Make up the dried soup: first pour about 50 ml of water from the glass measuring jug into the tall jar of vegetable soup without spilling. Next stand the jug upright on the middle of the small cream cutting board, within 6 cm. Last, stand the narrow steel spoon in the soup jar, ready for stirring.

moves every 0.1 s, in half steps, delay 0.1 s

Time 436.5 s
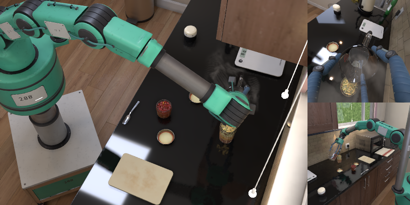C556 R567822470519573566565441547108e446728479

hold
hold
hold
hold
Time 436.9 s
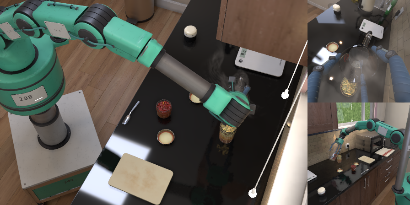C556 R567822470519573566565441547108e446728479

hold
hold
hold
R485490497498500501500
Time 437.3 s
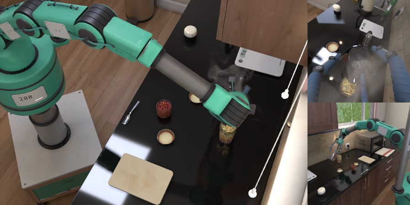C556 R567822470519573566565441547108e446728479

R468486494494500501500
R448478491488500504500
R434476485483498506500
R417474475480498508500
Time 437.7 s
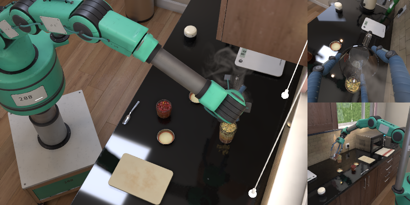C556 R562820469518576562566444550108e442721480

R401472466476498510500
R394478456474500511500
R396486448474500511500
R402498441474500511500
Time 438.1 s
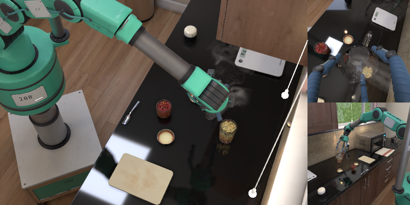C556 R543816463513587547569458559108e430702485

R405504434474498511500
R408510431476498510500
R409510428478500509500
R410512425480500508500
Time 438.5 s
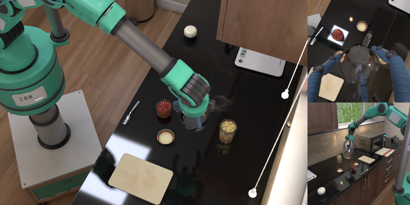C556 R524817450507595530571475566108e420692487

R413514428480500508500
R412514426480500508500
R412514426480500508500
R412512426482500509500
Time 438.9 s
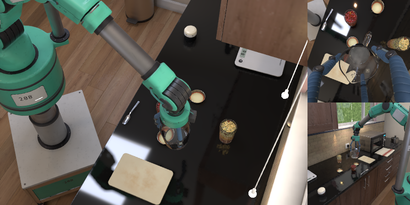C556 R506821435502599515572489568108e411686487

R412512426484500508500
R412516426486500507500
R416516429487500505500
R428518438488500504500
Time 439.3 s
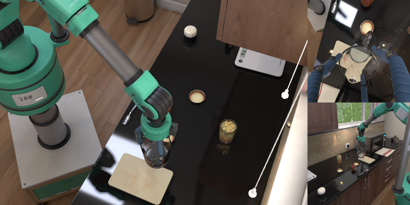C556 R488825420497600502572501569108e404683484

R441522447493502504500
R460522462496502505500
R475522477
R488512490498500501500
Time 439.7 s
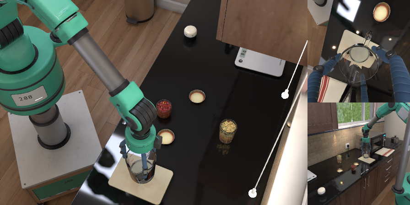C556 R476830409495600497573506568108e400683481

hold
R499494498
hold
R499498498
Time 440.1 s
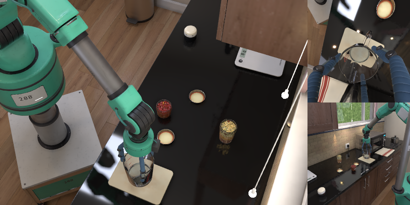C556 R474832408494600496573507568108e400684480

R500508500
R501518502504500500500
R499522503506500499500
R498518501506500499500
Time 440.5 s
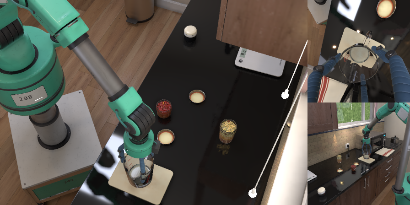C556 R474834408494600497573506568108e401685479

R498512501
R501510502503500501520
hold
hold
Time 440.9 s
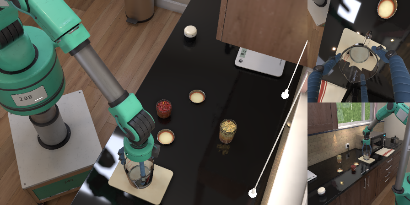C556 R474838408495600500573504568108e402687477

hold
hold
hold
hold
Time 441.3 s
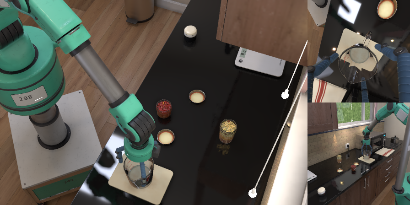C556 R474838408494600501573504568128e403688476

hold
R500478500
R503452501499502498500
R505420509495504496500
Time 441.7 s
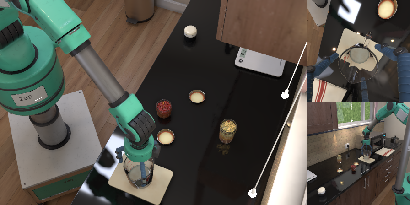C556 R474837408494600501573504568128e402687477

R504410521492508488500
R502440548484518474500
R497480573478530462460
R492512594482538460460
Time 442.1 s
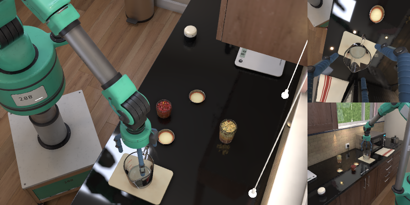C556 R475822412504600494578501563128e393676487

R492520603487540462460
R491526608499540471500
R491526613508540480500
R492526610516540487460
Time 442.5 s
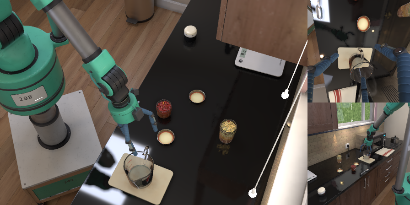C556 R474825433525595480590484540121e381668504

R490528611520540490460
R488526612520540492477
R488528612520540492500
R488528612521542496500
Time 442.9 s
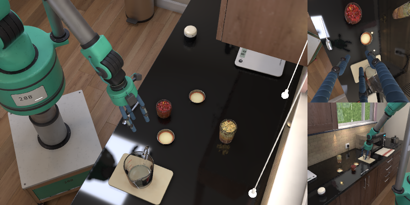C556 R472831455528595483596474510057e378666512

R488530612522542504500
R487530610526542516500
R485530611528542528500
R488536594525536532500
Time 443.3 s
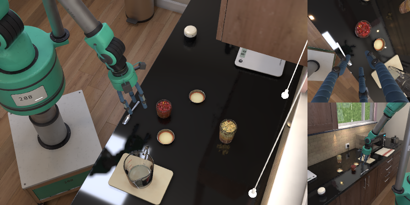C556 R469837478521597489594477476057e379666519

R490546573519526528500
R493546542512516519500
R495540521507508510500
R499526507
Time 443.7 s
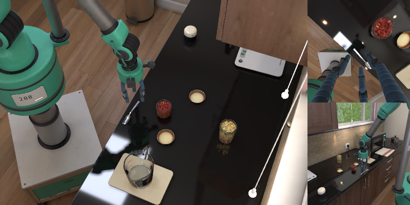C556 R467845494502600498590498456057e391670519

hold
hold
hold
R500510500500500500481
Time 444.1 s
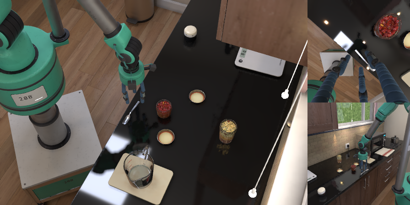C556 R467848495500600500589500455057e394672518

R499520503
R499534503
R500540504
R499540503
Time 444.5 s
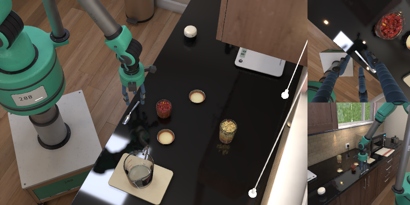C556 R467852495500600500589500455057e397674518

R501534502
R498526501
R500518500
R500508500
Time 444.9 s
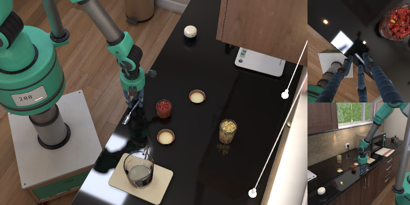C556 R466860495500600500589500455038e402678516

hold
hold
R500502500500500500461
hold
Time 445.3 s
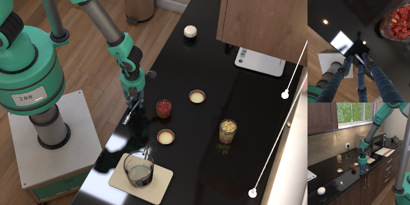C556 R467860495500600500589500455038e402678516

hold
hold
hold
hold
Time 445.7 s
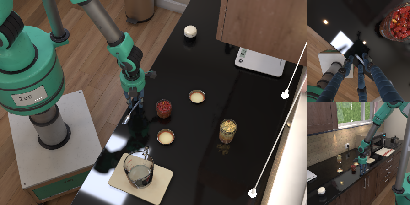C556 R467861495500600500589500455027e402678516

hold
hold
R500494500
R500484500
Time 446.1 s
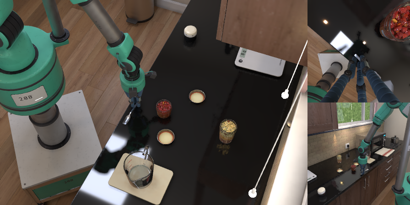C556 R467861495500600500589500455013e402678516

R500468500
R500454500
R500454500
R500462500
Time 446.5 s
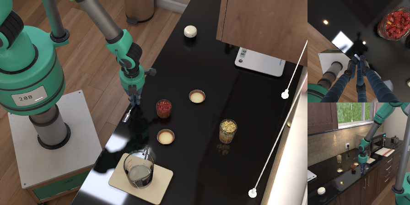C556 R467855495500600500589500455013e398675517

R500476500
R498488501
hold
R500500500
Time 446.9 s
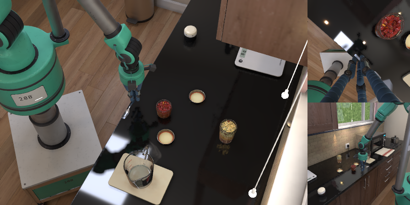C556 R467849495500600500589500455013e395672519

hold
hold
R512490494504502495500
R527480486510502493500
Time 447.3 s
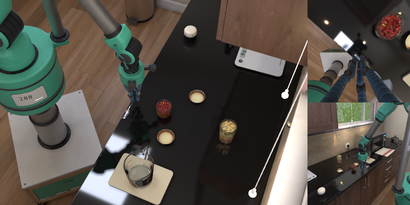C556 R467850495500600500589500455013e395672519

R544468477516504487500
R560460471523504484500
R577448462529506478500
R592442452532506475500
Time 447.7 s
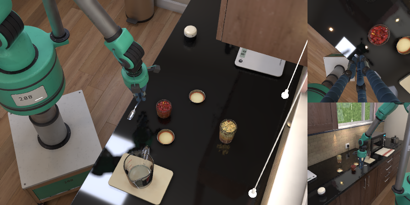C556 R475844492508599510588498452013e393672514

R600440450535508473500
R602442449535508473500
R604446448535506473500
R605448450535506473500
